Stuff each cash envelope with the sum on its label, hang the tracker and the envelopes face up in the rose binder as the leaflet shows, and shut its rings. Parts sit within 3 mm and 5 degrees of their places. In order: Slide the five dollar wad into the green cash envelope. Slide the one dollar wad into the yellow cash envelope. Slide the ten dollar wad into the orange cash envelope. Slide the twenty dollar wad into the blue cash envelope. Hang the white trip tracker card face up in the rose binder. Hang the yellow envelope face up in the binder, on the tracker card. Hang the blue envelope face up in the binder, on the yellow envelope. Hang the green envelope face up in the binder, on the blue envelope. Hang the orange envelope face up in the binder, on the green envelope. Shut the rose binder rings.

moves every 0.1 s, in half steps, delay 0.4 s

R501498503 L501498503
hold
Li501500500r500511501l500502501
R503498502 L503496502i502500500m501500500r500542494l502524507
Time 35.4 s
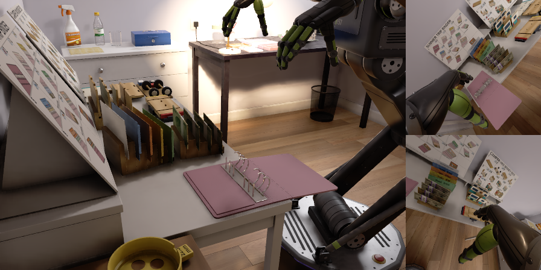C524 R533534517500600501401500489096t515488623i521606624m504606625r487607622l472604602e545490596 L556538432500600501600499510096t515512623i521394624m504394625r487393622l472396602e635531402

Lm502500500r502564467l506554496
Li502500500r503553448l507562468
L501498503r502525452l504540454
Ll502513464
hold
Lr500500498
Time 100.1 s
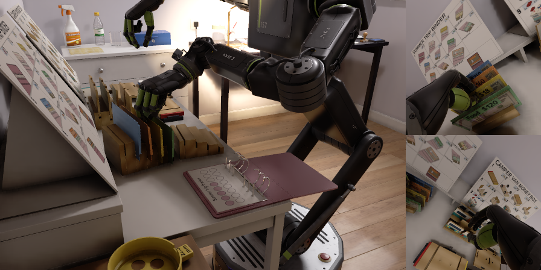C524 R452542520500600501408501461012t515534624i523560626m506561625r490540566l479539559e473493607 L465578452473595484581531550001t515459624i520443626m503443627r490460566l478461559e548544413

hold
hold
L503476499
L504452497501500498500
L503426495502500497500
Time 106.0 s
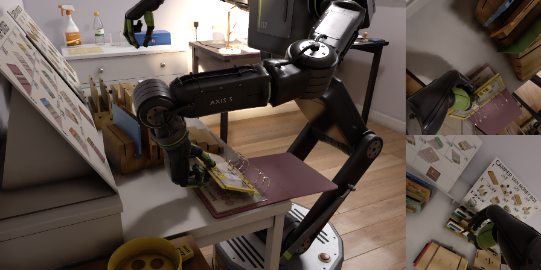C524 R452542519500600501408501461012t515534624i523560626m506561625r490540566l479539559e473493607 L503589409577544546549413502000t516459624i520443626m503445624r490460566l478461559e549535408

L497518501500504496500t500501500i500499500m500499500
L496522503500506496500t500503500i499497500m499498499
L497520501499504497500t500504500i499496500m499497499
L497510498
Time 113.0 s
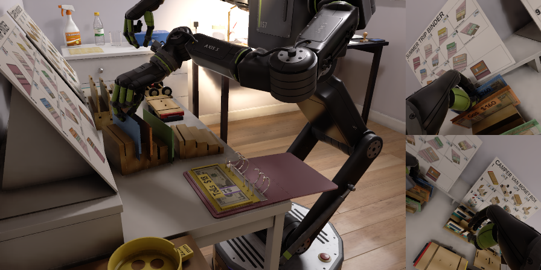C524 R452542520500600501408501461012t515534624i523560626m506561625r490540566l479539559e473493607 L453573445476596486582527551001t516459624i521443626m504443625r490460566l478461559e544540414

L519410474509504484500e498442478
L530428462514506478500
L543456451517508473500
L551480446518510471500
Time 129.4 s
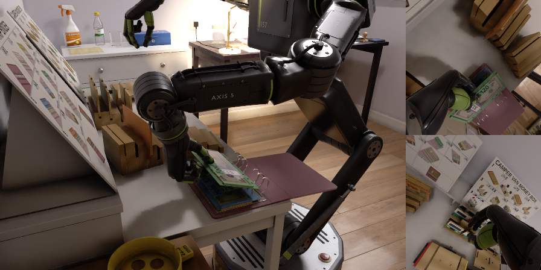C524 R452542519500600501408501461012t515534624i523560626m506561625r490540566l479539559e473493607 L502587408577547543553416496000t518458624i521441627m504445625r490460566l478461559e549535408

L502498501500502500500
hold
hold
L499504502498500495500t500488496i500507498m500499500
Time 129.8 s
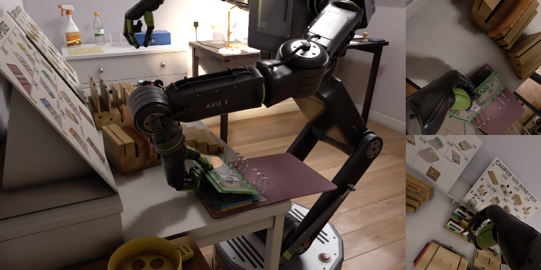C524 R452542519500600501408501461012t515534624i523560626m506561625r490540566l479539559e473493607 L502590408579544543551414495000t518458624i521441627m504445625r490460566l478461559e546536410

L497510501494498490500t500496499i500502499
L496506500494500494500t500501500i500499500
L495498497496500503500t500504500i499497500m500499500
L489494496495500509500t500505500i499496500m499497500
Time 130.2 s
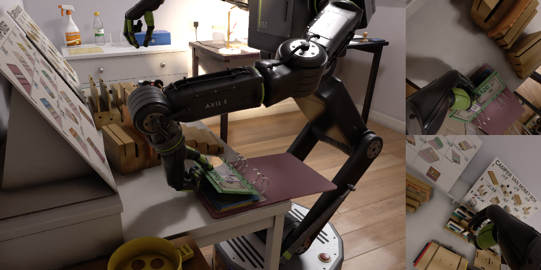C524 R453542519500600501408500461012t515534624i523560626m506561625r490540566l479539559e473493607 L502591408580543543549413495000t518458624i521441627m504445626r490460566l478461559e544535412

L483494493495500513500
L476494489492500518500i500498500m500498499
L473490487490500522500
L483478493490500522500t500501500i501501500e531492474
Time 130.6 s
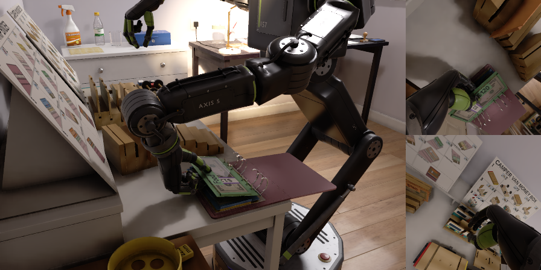C524 R452542519500600501408501461012t515534624i523560626m506561625r490540566l479539559e473493607 L500592407579545541549413499006t517461624i520438627m503442626r490460566l478461559e542535413

L497466501490500522500t499502500i502502499m502500500e552492460
L506448510488498525500t498503500i503503499
L504436521486494529500m502500500
L495434529483492530500
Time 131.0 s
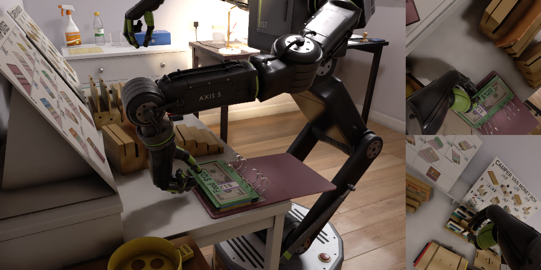C524 R452542519500600501408501461012t515534624i523560626m506561625r490540566l479539559e473493607 L494590405572558538562422504010t517463624i520436627m503440625r490460566l478461559e545533410

L482440536484492528500
L473444540483490527500
L470446541483490527500
L472448542483490527500
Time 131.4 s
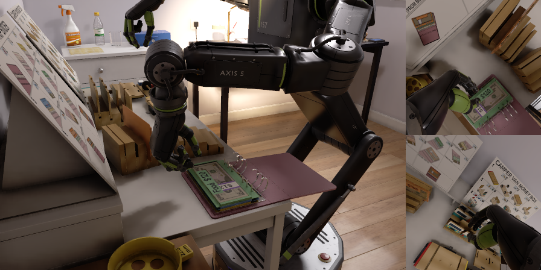C524 R453542519500600501408500461012t515534624i523560626m506561625r490540566l479539559e473493607 L493578409556576532576437514011t516466624i523439626m506440625r490460566l478461559e560531401

L472452542483490527500
L468458544482490529500
L467462548482490529500
L466468549481490526500
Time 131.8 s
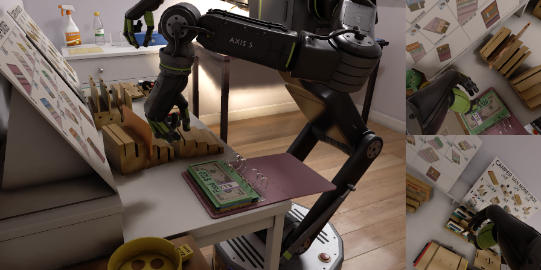C524 R452542519500600501408501461012t515534624i523560626m506561625r490540566l479539559e473493607 L486567417537590524586457528011t516466624i523439626m506440625r490460566l478461559e563529399

L465474551481488526500
L461482554483488527500
L458488555482490529500e461506521
L457496556480490528500e455508528
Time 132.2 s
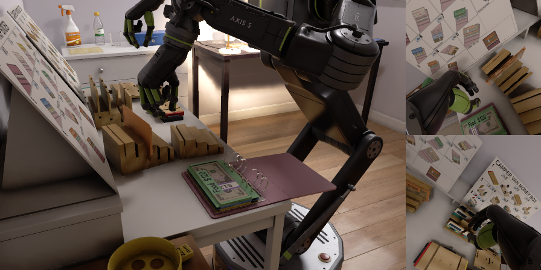C524 R453542519500600501408501461012t515534624i523560626m506561625r490540566l479539559e473493607 L478560427516598513590481539011t516466624i523439626m506440625r490460566l478461559e560529400

L458502559481490526500e451516534
L459512557484492525500e454522538
L466520549485492523500
L478526531489494515500
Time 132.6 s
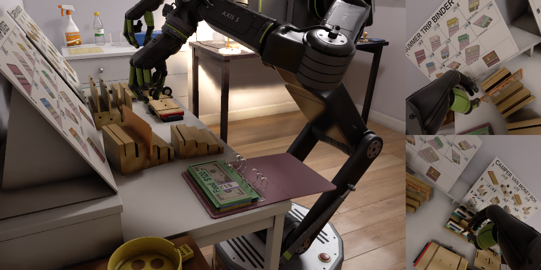C524 R452542519500600501408501461012t515534624i523560626m506561625r490540566l479539559e473493607 L467557438494600499588506548011t516466624i523439626m506440625r490460566l478461559e551530405

L489524515495498509500
L498514503
L503504499
hold
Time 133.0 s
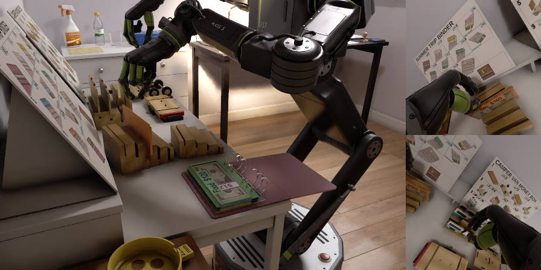C524 R452542520500600501408501461012t515534624i523560626m506561625r490540566l479539559e473493607 L459561448479597487582524551011t516466624i523439626m506440625r490460566l478461559e543535412

hold
hold
hold
hold
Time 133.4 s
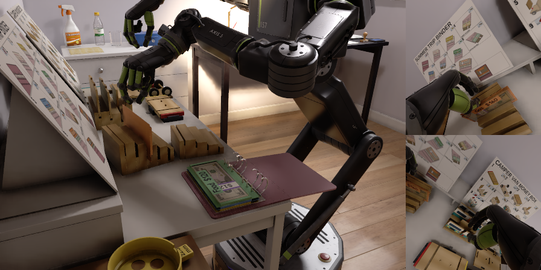C524 R452542520500600501408501461012t515534624i523560626m506561625r490540566l479539559e473493607 L458563448478597487582526551011t516466624i523439626m506440625r490460566l478461559e543537413

hold
hold
L504498497
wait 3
L504514500499498502500
L506532501
L504544500499500502500
L503544499
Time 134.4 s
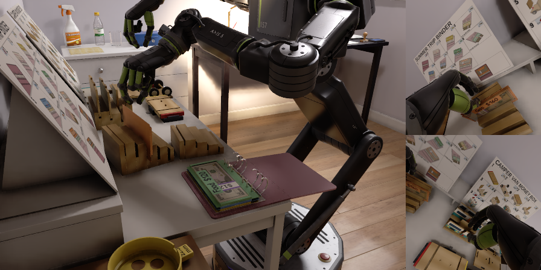C524 R452542520500600501408501461012t515534624i523560626m506561625r490540566l479539559e473493607 L458563448478597487582526551011t516466624i523439626m506440625r490460566l478461559e543537413

L503536499e509512500
L502522501
L503510499
hold
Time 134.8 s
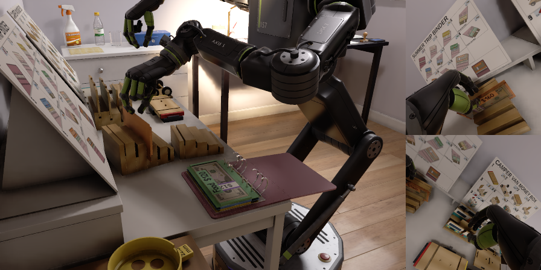C524 R452542520500600501408501461012t515534624i523560626m506561625r490540566l479539559e473493607 L459572448477596486581527551011t516466624i523439626m506440625r490460566l478461559e545541413

hold
hold
Lt502485497i498506499m498504500
hold
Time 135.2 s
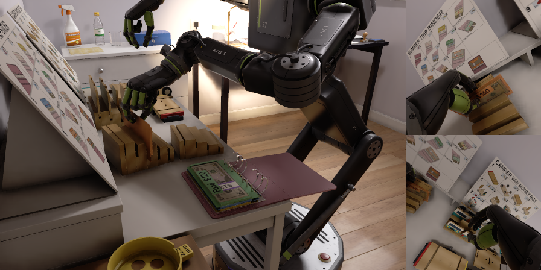C524 R452542520500600501408501461012t515534624i523560626m506561625r490540566l479539559e473493607 L459576448477596486581527551011t516466624i523439626m506440625r490460566l478461559e546542414

Li498506499
Lt502487496i499507499m500504500
Lt502484494m500507498
Li499508498m501509497
Li499509497m501511495
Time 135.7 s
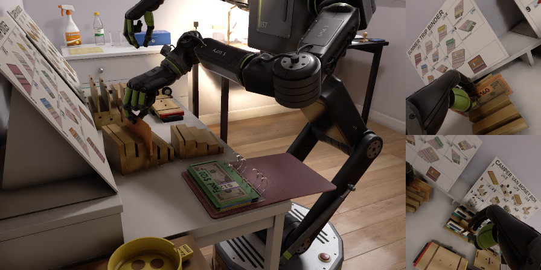C524 R452542520500600501408501461012t515534624i523560626m506561625r490540566l479539559e473493607 L459576448477596486581527551002t516458623i521441626m504441626r490460566l478461559e546542414

hold
Lm501511494
hold
hold
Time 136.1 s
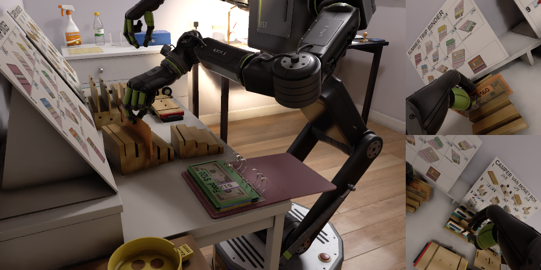C524 R452542520500600501408501461012t515534624i523560626m506561625r490540566l479539559e473493607 L459576448477596486581527551000t516457623i521442626m504442627r490460566l478461559e546542414

L503476499
L502450497501500498500
L506426490504502493500
L513418480509504489500e496450479
L525440464513506480500
L535470449516506475500
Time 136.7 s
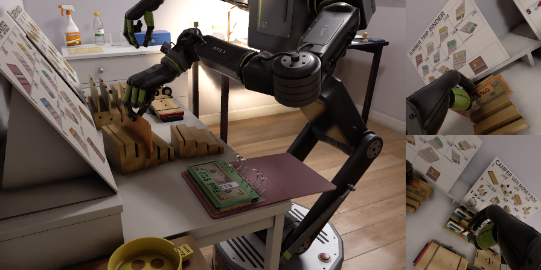C524 R452542519500600501408501461012t515534624i523560626m506561625r490540566l479539559e473493607 L459571448477596486582527551000t517458624i521442626m505443626r490460566l478461559e545540413

L541492443518508471500
L544502442518510471500
L544506442518508471500
L544508442518508471500
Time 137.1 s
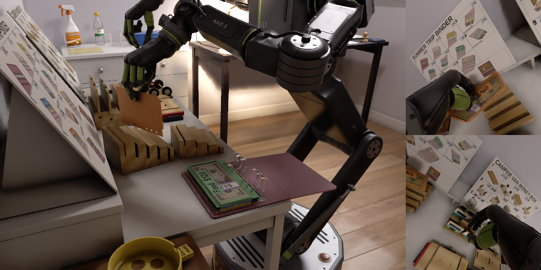C524 R452542520500600500408501461012t515534624i523560626m506561625r490540566l479539559e473493607 L464559441490599496586510550000t518458624i521441627m505445625r490460566l478461559e548532407

L542510445517508473500
L538514448517508473500
L536516451518508471500
L534516455518508471500
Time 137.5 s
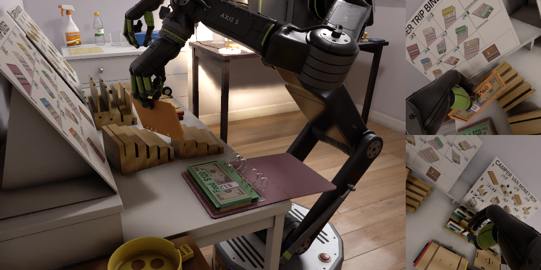C524 R452542519500600501408501461012t515534624i523560626m506561625r490540566l479539559e473493607 L474560429513599510589484543000t518458624i521441627m505445625r490460566l478461559e557529401

L531516460517508473500
L529518464516508472500
L525522468517508470500
L523524471518508471500
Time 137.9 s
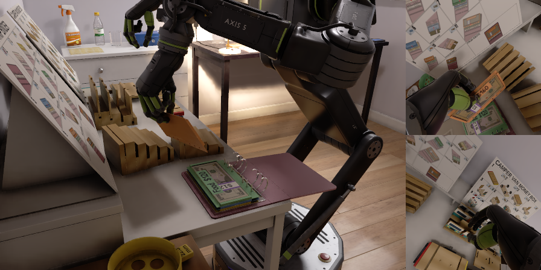C524 R452542519500600501408500461012t515534624i523560626m506561625r490540566l479539559e473493607 L483564418534591522585460534000t518458624i521441627m505445625r490460566l478461559e560528400

L522526473517508473500
L521530475517508473500
L521540479516508475500
L519546483513508477500
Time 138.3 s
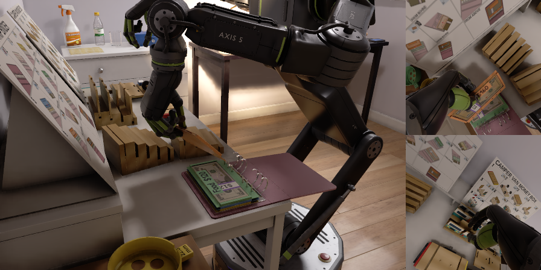C524 R452542519500600501408500461012t515534624i523560626m506561625r490540566l479539559e473493607 L489569411554578531576439522000t518458624i521441627m505445625r490460566l478461559e557528401

L513542489508506486500
L506530494503502495500
L504516497
hold
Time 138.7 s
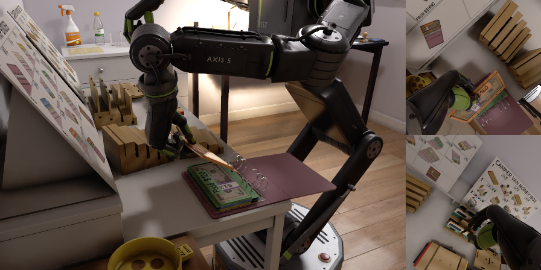C524 R452542519500600501408500461012t515534624i523560626m506561625r490540566l479539559e473493607 L494577406570562536563423509000t518458624i521441627m505445625r490460566l478461559e549529405

hold
hold
hold
hold
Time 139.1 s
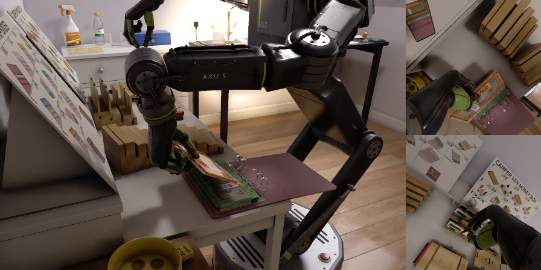C524 R453542519500600501408501461012t515534624i523560626m506561625r490540566l479539559e473493607 L494581405572560536562422507000t518458624i521441627m505445625r490460566l478461559e548531407

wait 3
L501496503
hold
hold
L503498504
hold
L504498500503500499500
L517496503512500500500
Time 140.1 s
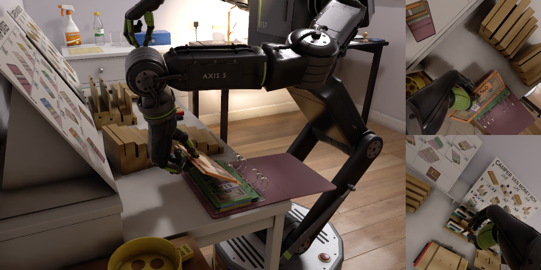C524 R452542519500600501408501461012t515534624i523560626m506561625r490540566l479539559e473493607 L494581405572560536562422507000t518458624i521441627m505445625r490460566l478461559e548530407

L530496508520500502500
L535502511515500497500e526506487
L531506510508500493500
L520508509504500493500
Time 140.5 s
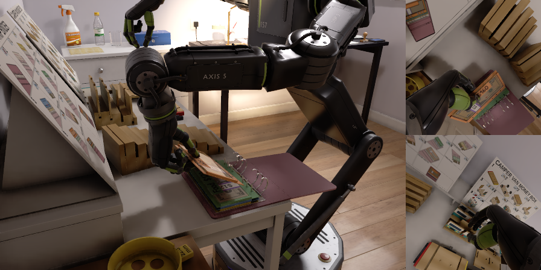C524 R452542519500600501408501461012t515534624i523560626m506561625r490540566l479539559e473493607 L496581406572558538562421504000t518458624i521441627m505445625r490460566l478461559e549531406

L512510507503500495500
L504512505502500497500
L502512501502500497500
L500514500500500496500
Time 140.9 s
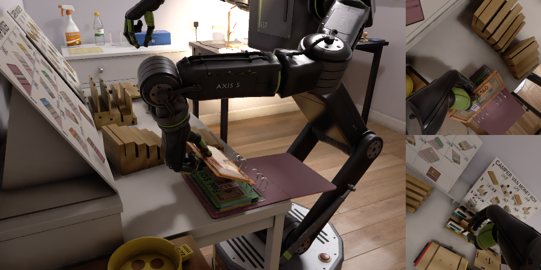C524 R453542519500600501408501461012t515534624i523560626m506561625r490540566l479539559e473493607 L502582408574553543559419498000t518458624i521441627m505445625r490460566l478461559e553533404

L500516500501500494500
L500514500503500495500
L500510500503500495500
L500504500
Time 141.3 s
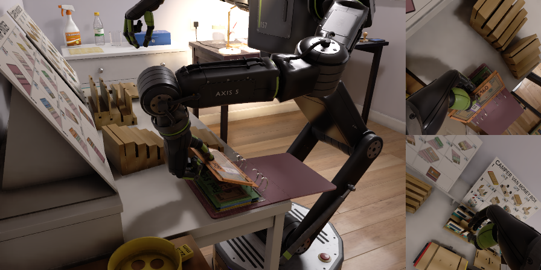C524 R452542519500600501408501461012t515534624i523560626m506561625r490540566l479539559e473493607 L502585408575550543556417497000t518458624i521441627m505445625r490460566l478461559e552534406

hold
L502498501
L502498501500500500500
hold
